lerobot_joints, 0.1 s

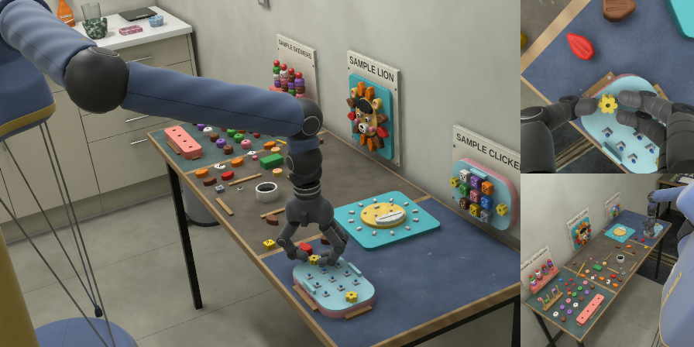R joints 106 105 -129 84 -66 -2 132, 317 -956 830, -1 0 -100, 46 -89 0, 26, tips 0 -25 158, 15 23 160, -15 23 160. Torso joints 816. Base. Camera -620 -1880 1735, 59 67 -45, 71 -70 -11
{"j1.pos": 105.8, "j2.pos": 104.9, "j3.pos": -128.6, "j4.pos": 83.7, "j5.pos": -66.5, "j6.pos": -2.2, "j7.pos": 132.3, "grip.pos": 17, "thumb_x.pos": 0.0, "thumb_y.pos": -24.7, "thumb_z.pos": 158.2, "index_x.pos": 15.2, "index_y.pos": 23.4, "index_z.pos": 160.1, "middle_x.pos": -15.2, "middle_y.pos": 23.4, "middle_z.pos": 159.7, "t1.pos": 815.6, "forward.pos": 0.0, "left.pos": 0.0, "turn_left.pos": 0.0}

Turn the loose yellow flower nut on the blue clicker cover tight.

{"j1.pos": 103.2, "j2.pos": 104.4, "j3.pos": -127.2, "j4.pos": 83.5, "j5.pos": -65.6, "j6.pos": -0.9, "j7.pos": 108.8, "grip.pos": 17, "thumb_x.pos": 0.0, "thumb_y.pos": -24.8, "thumb_z.pos": 158.2, "index_x.pos": 15.2, "index_y.pos": 24.0, "index_z.pos": 160.0, "middle_x.pos": -15.2, "middle_y.pos": 23.1, "middle_z.pos": 159.8, "t1.pos": 815.0, "forward.pos": 0.0, "left.pos": 0.0, "turn_left.pos": 0.0}
